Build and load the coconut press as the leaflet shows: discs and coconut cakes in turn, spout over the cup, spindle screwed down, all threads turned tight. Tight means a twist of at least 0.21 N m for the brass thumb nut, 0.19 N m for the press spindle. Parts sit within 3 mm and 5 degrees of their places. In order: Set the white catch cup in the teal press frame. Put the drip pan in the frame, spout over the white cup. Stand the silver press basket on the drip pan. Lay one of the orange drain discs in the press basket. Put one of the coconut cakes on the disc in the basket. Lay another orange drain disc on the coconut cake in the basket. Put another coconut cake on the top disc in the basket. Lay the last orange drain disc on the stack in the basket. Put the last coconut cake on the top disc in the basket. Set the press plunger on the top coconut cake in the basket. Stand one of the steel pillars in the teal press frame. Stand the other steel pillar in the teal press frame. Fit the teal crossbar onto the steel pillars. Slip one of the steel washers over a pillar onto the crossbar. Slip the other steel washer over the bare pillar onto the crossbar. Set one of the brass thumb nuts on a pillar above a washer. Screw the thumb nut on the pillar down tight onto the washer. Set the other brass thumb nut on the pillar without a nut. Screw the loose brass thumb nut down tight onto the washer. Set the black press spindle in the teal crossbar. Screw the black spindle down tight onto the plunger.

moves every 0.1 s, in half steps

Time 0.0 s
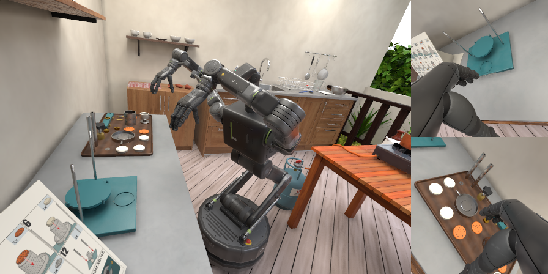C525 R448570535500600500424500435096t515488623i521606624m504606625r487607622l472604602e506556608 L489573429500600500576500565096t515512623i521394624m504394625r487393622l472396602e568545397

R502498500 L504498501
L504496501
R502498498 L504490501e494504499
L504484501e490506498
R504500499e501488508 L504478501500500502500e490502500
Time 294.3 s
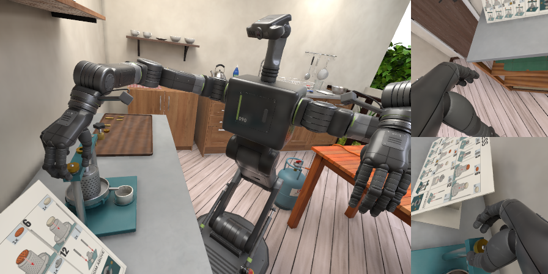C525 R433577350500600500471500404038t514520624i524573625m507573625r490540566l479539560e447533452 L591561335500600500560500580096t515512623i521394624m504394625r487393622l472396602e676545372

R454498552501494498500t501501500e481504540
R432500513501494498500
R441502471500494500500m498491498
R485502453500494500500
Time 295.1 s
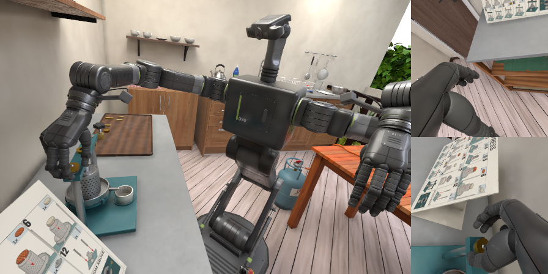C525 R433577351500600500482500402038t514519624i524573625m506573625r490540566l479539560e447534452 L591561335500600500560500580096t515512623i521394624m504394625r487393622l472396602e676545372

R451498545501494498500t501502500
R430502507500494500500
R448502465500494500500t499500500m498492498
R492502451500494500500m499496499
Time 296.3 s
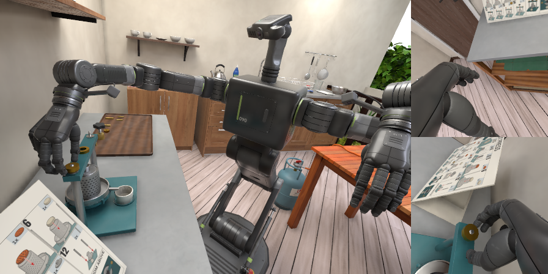C525 R423577351500600500498500400038t515521625i524573625m506574625r490540566l479539560e449537447 L591561336500600500560500580096t515512623i521394624m504394625r487393622l472396602e676545372

R556498469500492500500m500499500
R564496512499492502500
R544496551497492501500e464488572
R491498557498494499500t505506499e472496558
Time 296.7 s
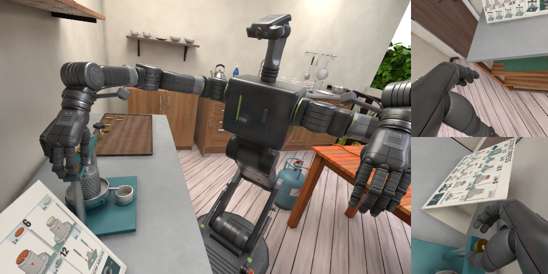C525 R433577352500600500504500400038t514519625i524573625m506573625r490540566l479539560e447536451 L591561335500600500560500580096t515512623i521394624m504394625r487393622l472396602e676545373

R442498534501494498500t501502500
R443502502501494498500
R484502482500494500500t499499500m499492498
R517502481500496500500
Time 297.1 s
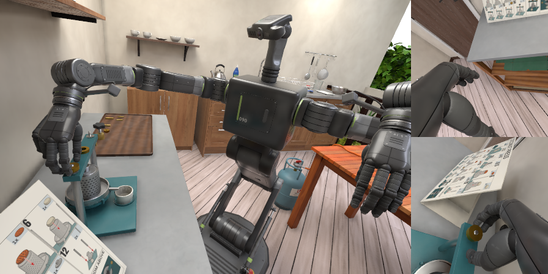C525 R427578353500600500509500400038t515521625i524575626m506573625r490540566l479539560e448538449 L591561335500600500560500580096t515512623i521394624m504394625r487393622l472396602e676545372

Rm500499500
R506496500m500501501
hold
hold
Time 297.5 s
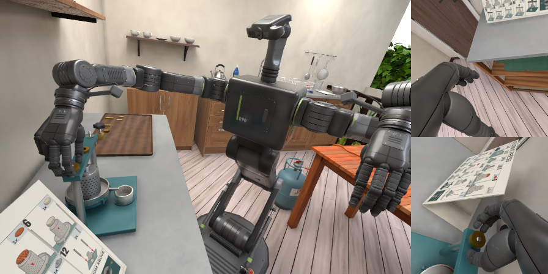C525 R429577352500600500509500400037t515521624i524573625m506573626r490540566l479539560e448538448 L591561336500600500560500580096t515512623i521394624m504394625r487393622l472396602e676545372

R499498502
Rt500502500i500497500m500496500
Rt500504500i500495500m500494500
Rt500504500i500495500m500494499
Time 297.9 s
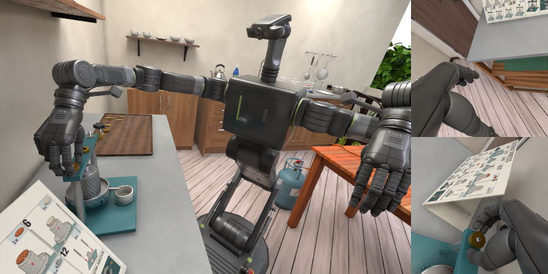C525 R429578352501600500509500400031t515523624i524569625m506569626r490540566l479539560e448538448 L591561335500600500560500580096t515512623i521394624m504394625r487393622l472396602e676545372

Rt500504500i500495500m500494499
Rt500504500i500495500m500494500
Rt500504500i500495500m499500500
Rt500504500i500495500m500501500
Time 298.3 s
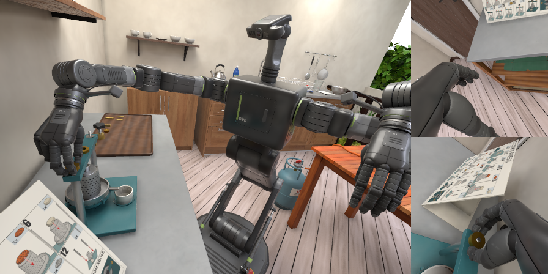C525 R429577351501600500510500400023t515526624i524563626m506566626r490540566l479539560e448538448 L591561335500600500560500580096t515512623i521394624m504394625r487393622l472396602e676545372

Rt500499500i500495500
Rt500506499i499497499m500496499
Rt501519494i498491496m500489496r500500497l500500498
Rt502525491i498489495m499487495
Rt502524492i498489496r500500497l501500497
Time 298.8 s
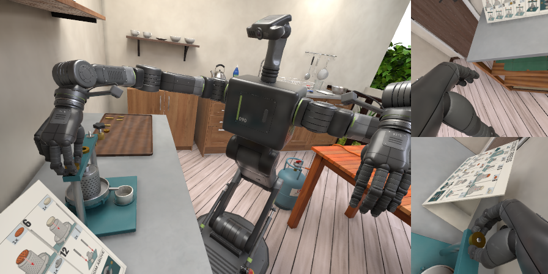C525 R429578352501600500510500400020t515529624i524562625m506565625r490540564l479540558e448538448 L591561335500600500560500580096t515512623i521394624m504394625r487393622l472396602e676545372

R498498504500504500500t502524492i498488496r500500497
R499496502500534500500t502523492m500488495r500500497l501501498
R497496501500568500500r500500497l500500498
R497498501499584502500t504525491m500487495r500500497l500500498e499456519
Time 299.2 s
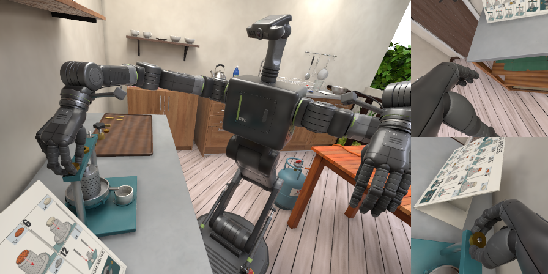C525 R429578351501600501493501400019t513529624i524561625m506565625r490540561l479540556e447535451 L591561335500600500560500580096t515512623i521394624m504394625r487393622l472396602e676545372

R497498503499588502500t506528489i498488496m499485494l500500498
R497498503500590500500t508531487i497486495m499482493r500501497l500501498
R497498503500590500500t510532487m498481492l500501498e529462467
R494498504500590500500m498480491l500501498
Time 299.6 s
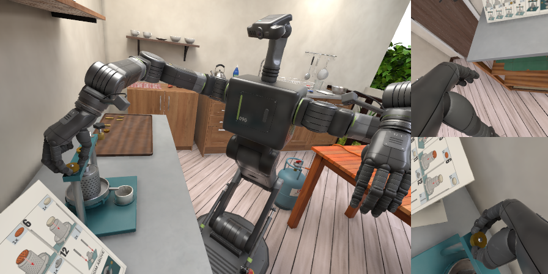C525 R429578351500600500431500428018t509530623i524559625m508567626r490541558l478541553e450527448 L591561335500600500560500580096t515512623i521394624m504394625r487393622l472396602e676545373

R496496505500586500500t513531487r500501499
R494496508500558500500
Rt515532487r500501499l500501499
hold
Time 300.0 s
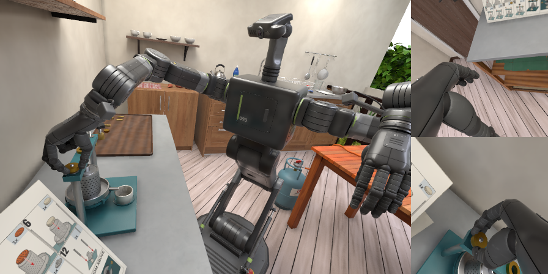C525 R429578350500600499408499460018t508530623i523558624m508567626r490542557l478542551e456525441 L591562335500600500560500580096t515512623i521394624m504394625r487393622l472396602e676544372

Rt517532486i498489495m497478490r499501499
Rt513525492i498491497m498483494
Rt505509498i499497499m499494498r500500501
Rt499500500i499500500m501500500r501499500
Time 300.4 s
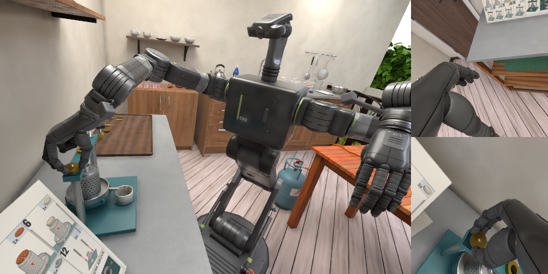C525 R429577350500600499408499460019t509529624i524559625m507568626r490542556l478542551e456525441 L591561335500600500560500580096t515512623i521394624m504394625r487393622l472396602e676544373

R497498507t499499500i499501500m501501500
Rt500498500m501501500
Rt500498499i499501499m501502499
Rt501495500i500506499m500505499r500500502l500499501
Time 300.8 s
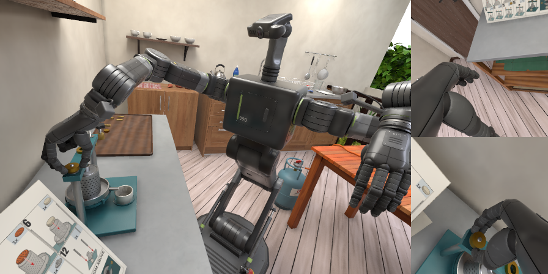C525 R429577351500600499408499461024t508527624i524562625m508570627r491542556l478542551e456525441 L591561335500600500560500580096t515512623i521394624m504394625r487393622l472396602e676544373

Rt504493500i500512499m499507499r500499506l500499502
Rt505495501i499512500m499503500r499499504l501498506
Rt505497501i499506501m499499500r499499503l501499503
Rr500500502l501498504
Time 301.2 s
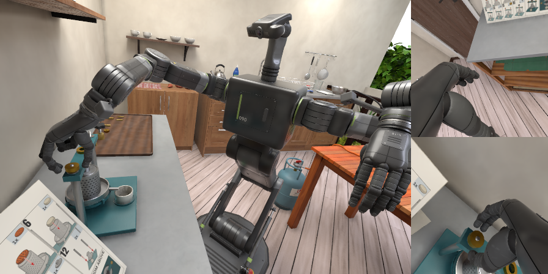C525 R428577352500600500408500462039t512520624i524574625m507575626r490540561l478540555e456525441 L591561336500600500560500580096t515512623i521394624m504394625r487393622l472396602e676544373

Rt502500500i500498500r500500502l501498503
Rr500500502
Rr500500502l500500502
Rr500500502
R500496504t500498500i500502500m500502500r500500502
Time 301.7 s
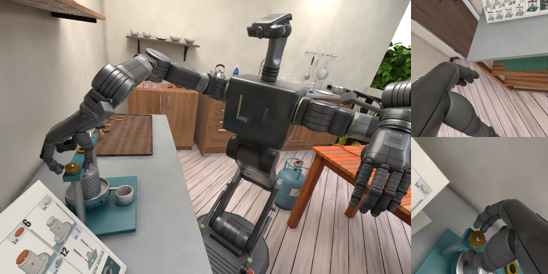C525 R429577351500600500408500461038t515520624i524573625m507573626r490540564l479539559e456525441 L591561335500600500560500580096t515512623i521394624m504394625r487393622l472396602e676544373

R501482503r500500502
R498466504l500500501
R495462511e503478508
R491466527
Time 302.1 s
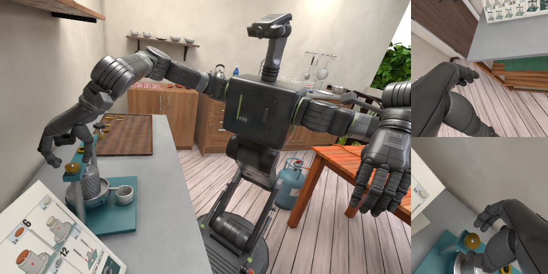C525 R428572352500600500408500461041t515519624i524575625m507575626r490540566l479539560e456522442 L591561335500600500560500580096t515512623i521394624m504394625r487393622l472396602e676545373

R482472553
R474474578
R467480599
R463482608e463486599
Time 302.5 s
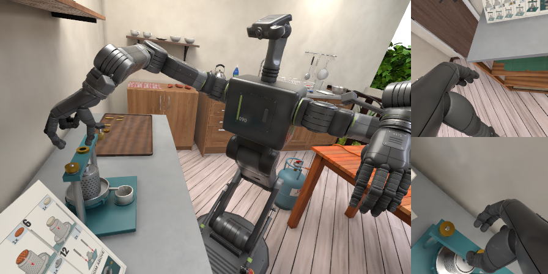C525 R423567366500600499408499461041t515519624i524575625m507575626r490540566l479539560e449519456 L591561335500600500560500580096t515512623i521394624m504394625r487393622l472396602e676545372

R463488610501502498500e469492600
R463490610e474500604
R463496610e478510605
R463498610e484516606
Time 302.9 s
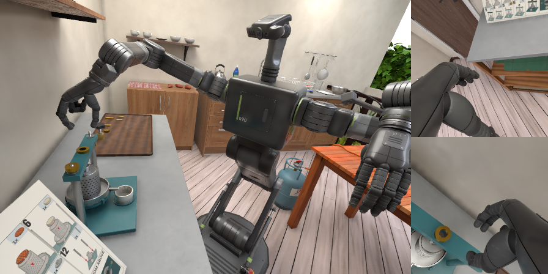C525 R416566389500600499407500462041t515519624i524575625m507575626r490540566l479539560e443518479 L591561335500600500560500580096t515512623i521394624m504394625r487393622l472396602e676545372

R463502610e490522602
R463504608
R463508610
R463510608
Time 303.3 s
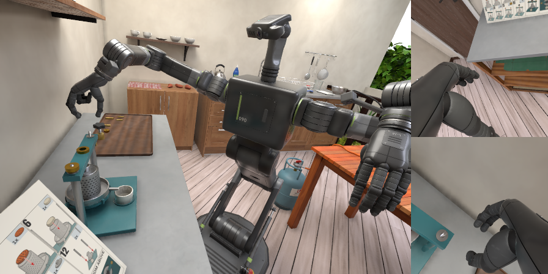C525 R408567412500600499407500462041t515519624i524575625m507575626r490540566l479539560e442525501 L591561336500600500560500580096t515512623i521394624m504394625r487393622l472396602e676545372

R464512606502502501500
R463516608
R464520606
R462522606
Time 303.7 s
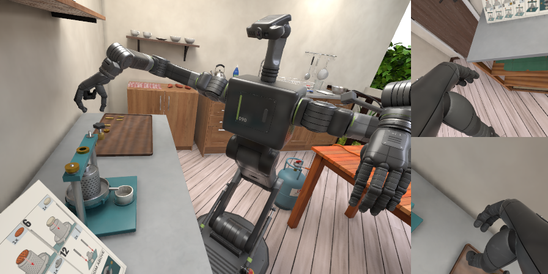C525 R400570435500600500407500463041t515519624i524575625m507575626r490540566l479539560e445536519 L591561336500600500560500580096t515512623i521394624m504394625r487393622l472396602e676545372

R462524606
R463526604500502500500
R465532605
R465534600
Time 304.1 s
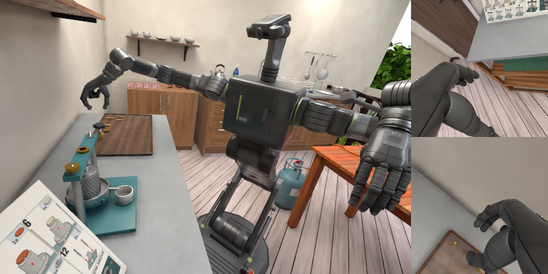C525 R392576457500600499407500464041t515519624i524575625m507575626r490540566l479539560e452547533 L591561336500600500560500580096t515512623i521394624m504394625r487393622l472396602e676545372

R465538598e538552544
R465540598e535554536
R466544596
R467550595
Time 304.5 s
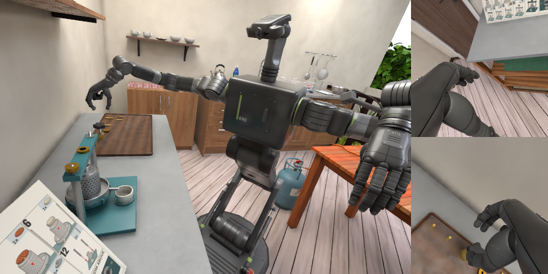C525 R385585479500600499407500464041t515519624i524575625m507575626r490540566l479539560e460558542 L591561336500600500560500580096t515512623i521394624m504394625r487393622l472396602e676545372

R468554593
R468560591
R471566585500502500500e522530514
R473572580
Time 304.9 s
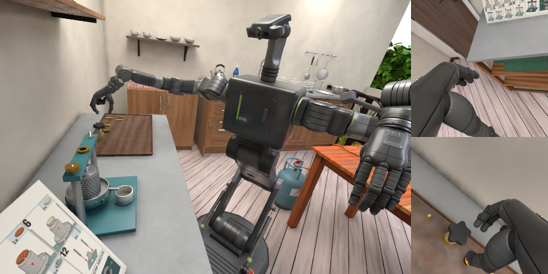C525 R378598498500600499407500464042t515519624i524575625m507575626r490540566l479539560e466564547 L591561336500600500560500580096t515512623i521394624m504394625r487393622l472396602e676545372

R476580568
R479586556
R486580538502502501500e506514500
R492566518e503516497
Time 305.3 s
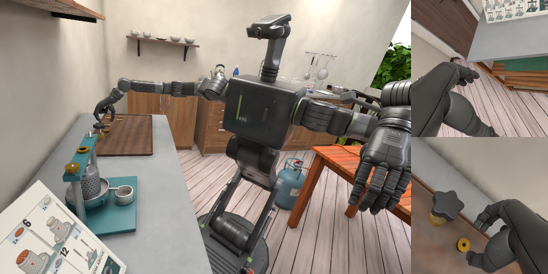C525 R374615511501600499406501465042t515518624i524575625m507575626r490540566l479539560e468567548 L591561336500600500560500580096t515512623i521394624m504394625r487393622l472396602e676545372

R498542504
R500524500
R501508498
hold
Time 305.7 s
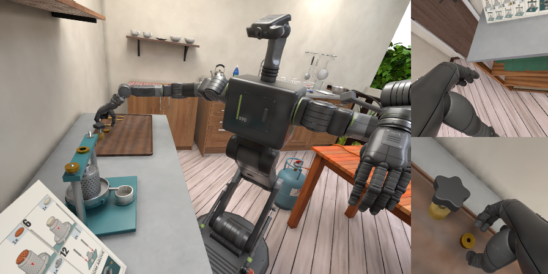C525 R373622512500600500406500465042t515519624i524575625m507575626r490540566l479539560e468569547 L591561336500600500560500580096t515512623i521394624m504394625r487393622l472396602e676545372

hold
hold
R500498496
R500500494
R501498492
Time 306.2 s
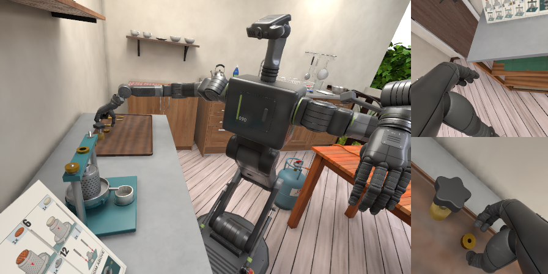C525 R374622511500600500406500465042t515519624i524575625m507575626r490540566l479539560e468569547 L591561336500600500560500580096t515512623i521394624m504394625r487393622l472396602e676545372

R500498494
hold
hold
R499500497
R498510499
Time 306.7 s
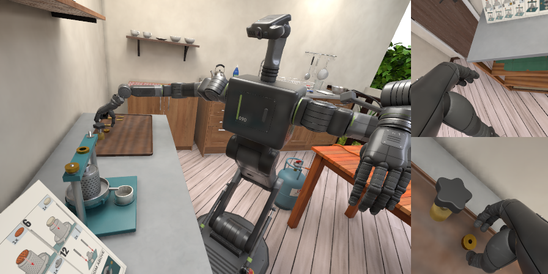C525 R373622511500600500406500465042t515519624i524575625m507575626r490540566l479539560e468569547 L591561336500600500560500580096t515512623i521394624m504394625r487393622l472396602e676545372

R498520499
R498528499
R499528497
R499522497
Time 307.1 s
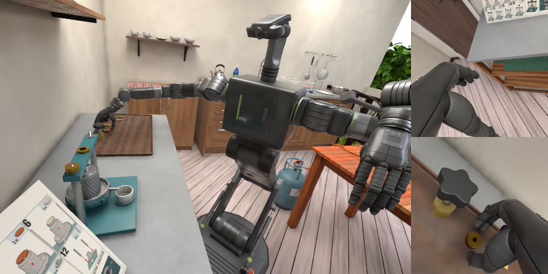C525 R373628511500600500406500465042t515519624i524575625m507575626r490540566l479539560e468569547 L591561336500600500560500580096t515512623i521394624m504394625r487393622l472396602e676545372

R499512497
R501504498
hold
hold
Rt500505500i500496500m500494500
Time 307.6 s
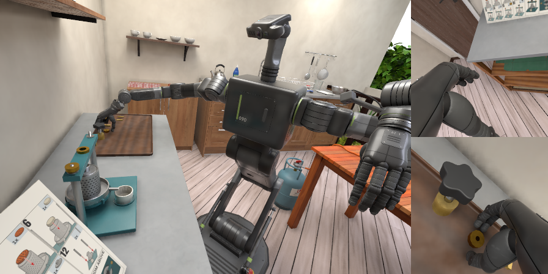C525 R373629511500600500406500465042t515519624i524575625m507575626r490540566l479539560e468569546 L591561336500600500560500580096t515512623i521394624m504394625r487393622l472396602e676545372

hold
Rt500505500i500496500m500494500
Rt500504500i500496500m500494500
Rt500504500i500496500m500494500
